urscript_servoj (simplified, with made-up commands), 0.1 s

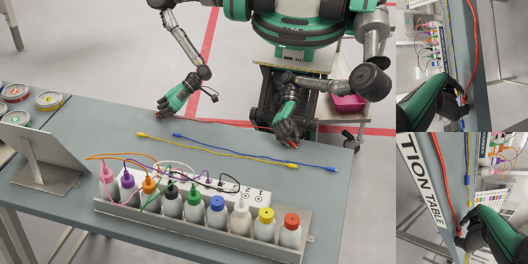R joints -38 82 -19 133 -21 -83 61, 271 -433 12, 2 -77 -64, 100 3 0, 14, tips 15 26 124, 15 68 125, 6 43 74, -10 40 66, -22 39 60. L joints 74 13 -131 124 5 -111 72, 295 61 12, 48 60 -64, -78 63 0, 14, tips 15 -26 124, 15 -68 126, 6 -43 74, -10 -40 66, -21 -39 60. Torso joints 333. Base. Camera 1526 182 1072, -72 -27 -64, -33 94 -3
right: servoj([-0.6686, 1.4279, -0.3236, 2.3271, -0.3670, -1.4454, 1.0721])
right: rq_move(217)
right: set_thumb([0.015, 0.026, 0.124])
right: set_index([0.015, 0.068, 0.125])
right: set_middle([0.006, 0.043, 0.074])
right: set_ring([-0.010, 0.040, 0.066])
right: set_little([-0.022, 0.039, 0.060])
left: servoj([1.2835, 0.2197, -2.2929, 2.1677, 0.0820, -1.9442, 1.2556])
left: rq_move(217)
left: set_thumb([0.015, -0.026, 0.124])
left: set_index([0.015, -0.068, 0.126])
left: set_middle([0.006, -0.043, 0.074])
left: set_ring([-0.010, -0.040, 0.066])
left: set_little([-0.021, -0.039, 0.060])
set_torso([0.333])
set_base([0.000, 0.000, 0.0000])

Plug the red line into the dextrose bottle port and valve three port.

right: servoj([-0.6651, 1.4215, -0.3258, 2.3275, -0.3701, -1.4452, 1.0668])
right: rq_move(224)
right: set_thumb([0.015, 0.029, 0.124])
right: set_index([0.014, 0.066, 0.125])
right: set_middle([0.006, 0.044, 0.074])
left: servoj([1.2855, 0.2211, -2.2925, 2.1662, 0.0829, -1.9396, 1.2547])
left: rq_move(223)
left: set_thumb([0.015, -0.028, 0.125])
left: set_index([0.015, -0.064, 0.126])
set_base([0.000, 0.000, -0.0001])
